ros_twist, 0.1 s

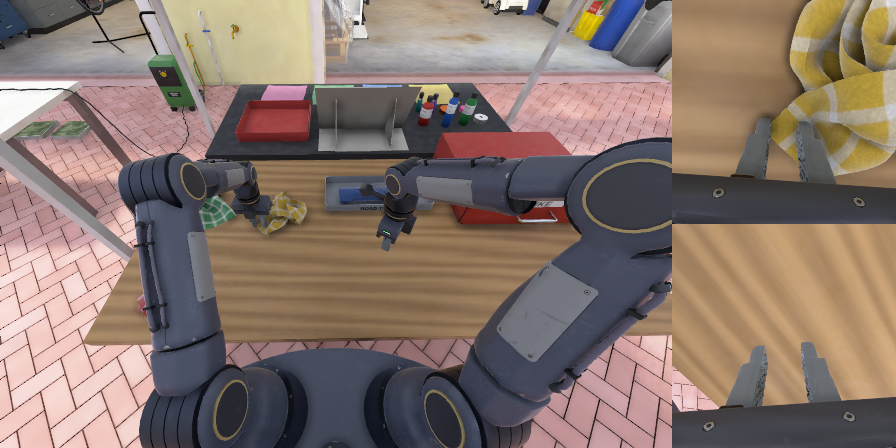R 425 -143 141, 1 0 -100, 87 -50 1, 29. L 588 267 14, 0 0 -100, -5 -100 0, 22. Base. Head 0 52. Camera 48 0 693, 62 0 -78, 0 -100 0

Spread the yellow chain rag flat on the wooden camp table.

right_twist: {linear: {x: 0.000, y: 0.000, z: 0.000}, angular: {x: 0.00, y: 0.00, z: 0.00}}
right_gripper: {position: 0.029}
left_twist: {linear: {x: 0.001, y: 0.005, z: 0.004}, angular: {x: 0.00, y: 0.00, z: 0.00}}
left_gripper: {position: 0.012}
cmd_vel: {linear: {x: 0.000, y: 0.000}, angular: {z: 0.00}}
head: {pan: 0.00, tilt: 0.00}
